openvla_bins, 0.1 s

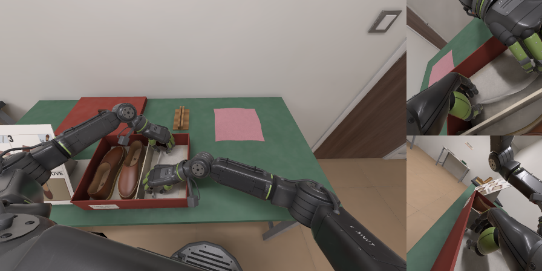R -168 198 584, -34 62 71, -94 -20 -28, 23, tips 15 28 124, 21 66 125, 4 66 126, -13 66 122, -27 68 109. L -172 63 697, -4 65 76, -100 -1 -4, 23, tips 15 -28 124, 21 -65 125, 4 -66 125, -13 -66 122, -27 -68 109. Base. Head 14 49. Camera 618, 0 -65 -76

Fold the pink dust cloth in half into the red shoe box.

131 118 116 128 131 126 62 128 128 128 128 128 128 128 128 128 128 128 128 128 128 128 131 118 116 128 128 128 60 128 128 128 128 128 128 128 128 128 128 128 128 128 128 128 128 128 128 128 128
